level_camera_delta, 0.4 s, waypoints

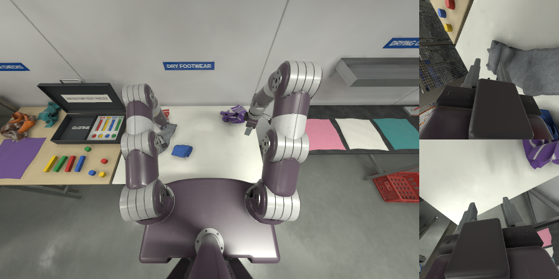R 227 674 460, 0 100 1, 35 -1 94, 60. L -379 766 373, -57 75 -33, 61 66 45, 39. Base. Head 0 60. Camera 1687, 0 87 50, 100 0 0

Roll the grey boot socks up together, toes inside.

R500500500 L484492491519500473504
